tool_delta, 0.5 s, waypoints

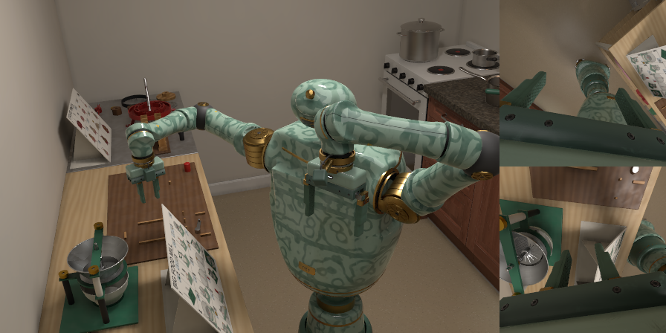R -375 874 1481, -1 100 0, 85 1 52, 38. L 132 623 924, -5 100 -5, -74 0 68, 110. Base. Camera 1168, -3 47 88, 100 6 0

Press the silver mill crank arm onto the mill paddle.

R577630570500499423500 L500500500500500500500
